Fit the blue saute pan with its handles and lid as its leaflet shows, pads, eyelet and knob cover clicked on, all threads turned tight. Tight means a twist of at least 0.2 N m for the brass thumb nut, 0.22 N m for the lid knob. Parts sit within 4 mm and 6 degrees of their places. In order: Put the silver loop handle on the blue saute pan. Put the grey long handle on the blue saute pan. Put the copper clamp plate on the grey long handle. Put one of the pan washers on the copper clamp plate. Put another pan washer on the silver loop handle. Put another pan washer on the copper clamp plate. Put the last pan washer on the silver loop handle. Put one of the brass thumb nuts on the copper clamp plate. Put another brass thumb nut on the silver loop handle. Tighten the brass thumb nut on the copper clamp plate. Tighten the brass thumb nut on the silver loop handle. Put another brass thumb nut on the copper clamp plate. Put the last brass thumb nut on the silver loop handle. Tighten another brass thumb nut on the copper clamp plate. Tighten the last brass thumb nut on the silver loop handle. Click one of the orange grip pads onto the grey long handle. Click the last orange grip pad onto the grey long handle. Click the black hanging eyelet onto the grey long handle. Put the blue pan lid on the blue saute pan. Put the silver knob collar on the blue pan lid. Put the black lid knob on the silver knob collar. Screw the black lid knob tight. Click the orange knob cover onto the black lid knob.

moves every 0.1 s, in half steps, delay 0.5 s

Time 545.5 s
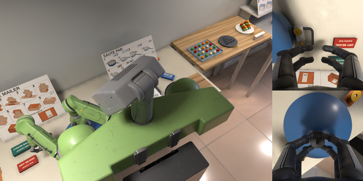C550 R408776410499600500593501464018t519483645i518517646m482515645r482484646e482727388 L358775382498600504415500447021t518519630i518482630m482483630r482518630e422737342

R506508501498622499500
R506508501498624499500
R507508499500624500500
R507508499500624500500
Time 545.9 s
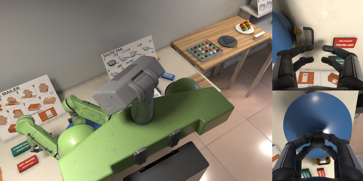C550 R408776410499600500530500405018t519483645i518517645m482515645r482484646e481729388 L358775383498600504415500447021t518519630i518482630m482483630r482518630e422737342

R505508498498616499500
R505508498498574499500
hold
hold
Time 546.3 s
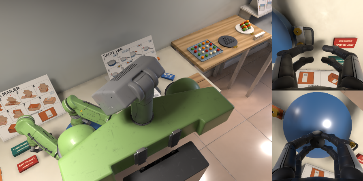C550 R408776410499600500444500417018t519483645i518517646m482515645r482484645e480731388 L358775383498600504415500447021t518519630i518482630m482483630r482518630e422737342

hold
R505508498500532500500
R505508498500564500500
R505508498500578500500
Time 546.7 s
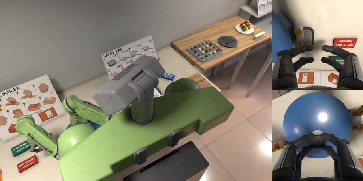C550 R408776410499600500402499479018t519483645i518517646m482515645r482484645e480732388 L358775383498600504415500447021t518519630i518482630m482483630r482518630e422737342

R505508498498580499500
R505508498498580499500
R505508498500574500500
R505508498500548500500
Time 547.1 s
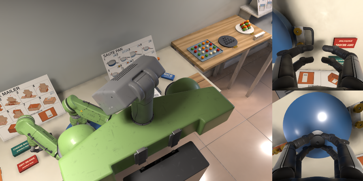C550 R408776410499600500401499488018t519483645i518517646m482515645r482484645e480732388 L358775383498600504415500447021t518519630i518482630m482483630r482518630e422737342

hold
hold
hold
R503508497501522498500
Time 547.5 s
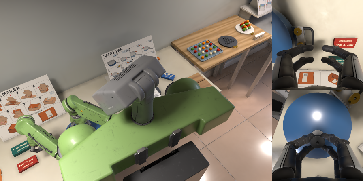C550 R408777410499600500410500544018t519483645i518517646m482515645r482484645e480733388 L358775383498600504415500447021t518519630i518482630m482483630r482518630e422737342

R503508497501544498500
R505508498500554500500
R505508498500552500500
R503508497498534499500
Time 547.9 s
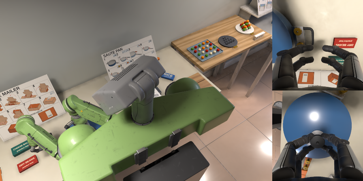C550 R408777410499600500421499562018t519483645i518517646m482516645r482484645e480733388 L358775383498600504415500447021t518519630i518482630m482483630r482518630e422737342

hold
R504508500500504500500
hold
hold
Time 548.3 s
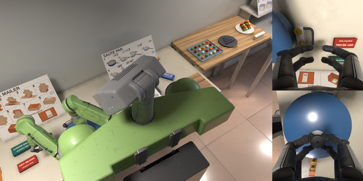C550 R408777410499600500438499579018t519483645i518517646m482516645r482484645e480733388 L358775383498600504415500447021t518519630i518482630m482483630r482518630e422737342

R504502500
R504496500t499524489i501466482m501468483r501533482
Rt500508497i500487496m500488496r500512496
Rt500499500i500500501m500501500r500500501
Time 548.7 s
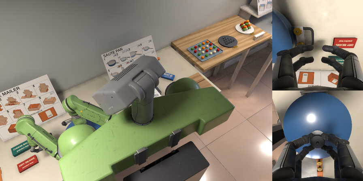C550 R408777410499600500450500587018t519483645i518517645m482516645r482484645e480734388 L358775383498600504415500447021t518519630i518482630m482483630r482518630e422737342

Rt500499500i500501500m500501500r500499500
Rt500499499i500501499m500501499r500499499
Rt500499499i500501499m500501499r500499499
Rt499495500i500505500m500506500r500494500
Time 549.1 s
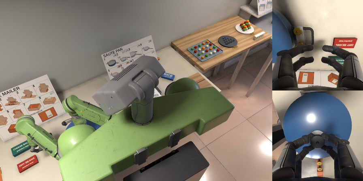C550 R408776410500600500450500587018t519483645i518517646m482516645r482484645e480734388 L358776383498600504415500447021t518519630i518482630m482483630r482518630e422737342

Rt499491500i500509500m500510500r500490500
Rt499491501i500510500m500511501r500489500
Rt500496501i500506501m500505501r500494501
R503494499t500500501i500501501r500498501
